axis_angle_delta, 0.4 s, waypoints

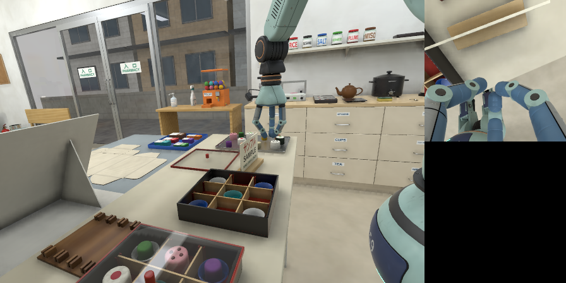R 299 -305 140, -1 2 -100, -84 -54 0, 9, tips 0 -21 147, 7 4 147, -8 4 147. Base. Camera 206 392 320, 38 -88 -27, -92 -38 -7

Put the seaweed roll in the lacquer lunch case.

position: -0.9 -14.9 -0.1; rotation: -0.07 -0.01 -1.00 10.3; gripper: 0.9; index: 0.0 0.0 0.0; middle: 0.1 0.0 0.0
base: 0.0 0.0 0.0
